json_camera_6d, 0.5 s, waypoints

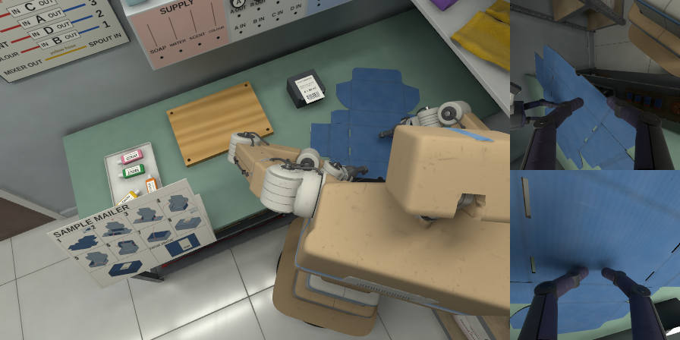R 512 -132 1272, -19 11 98, -98 9 -20, 19, tips 0 -18 145, 0 18 147. L 366 23 1183, 62 4 78, -68 54 50, 34, tips 0 26 146, 0 -25 147. Base. Camera 1173, -4 -37 -93
{"right": {"position": [0.512, -0.132, 1.272], "rotation": [0.111, 0.990, -0.087, -0.976, 0.093, -0.197], "gripper": 0.019, "thumb": [0.000, -0.018, 0.145], "index": [0.000, 0.018, 0.147]}, "left": {"position": [0.366, 0.023, 1.183], "rotation": [0.399, 0.843, -0.361, -0.677, 0.536, 0.504], "gripper": 0.034, "thumb": [0.000, 0.026, 0.146], "index": [0.000, -0.025, 0.147]}, "base": [0.000, 0.000, 0.000]}

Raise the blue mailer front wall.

{"right": {"position": [0.513, -0.126, 1.284], "rotation": [0.109, 0.990, -0.093, -0.975, 0.089, -0.205], "gripper": 0.030, "thumb": [0.000, -0.029, 0.150], "index": [0.000, 0.018, 0.147]}, "left": {"position": [0.385, 0.022, 1.228], "rotation": [0.407, 0.841, -0.357, -0.668, 0.541, 0.512], "gripper": 0.035, "thumb": [0.000, 0.026, 0.146], "index": [0.000, -0.026, 0.147]}, "base": [0.000, 0.000, 0.000]}
